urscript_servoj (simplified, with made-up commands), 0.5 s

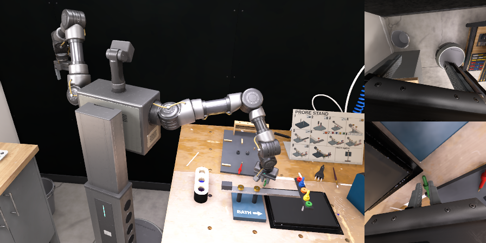R joints 113 54 117 95 59 -4 130, 244 -727 41, 35 -6 -94, 16 99 0, 17. L joints 159 10 118 116 19 44 131, 308 576 344, 0 0 -100, 0 -100 0, 110. Torso joints 781. Base. Camera -1000 -755 1083, 79 32 -51, 39 -92 2
right: servoj([1.9704, 0.9509, 2.0374, 1.6537, 1.0376, -0.0614, 2.2739])
right: rq_move(217)
left: servoj([2.7825, 0.1801, 2.0567, 2.0189, 0.3288, 0.7680, 2.2950])
left: rq_move(0)
set_torso([0.781])
set_base([0.000, 0.000, 0.0000])

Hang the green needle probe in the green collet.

right: servoj([1.9172, 0.9750, 2.1397, 1.6073, 0.9792, -0.0719, 2.3020])
left: servoj([2.7821, 0.1819, 2.0564, 2.0177, 0.3288, 0.7680, 2.2945])
set_base([0.000, 0.000, 0.0003])
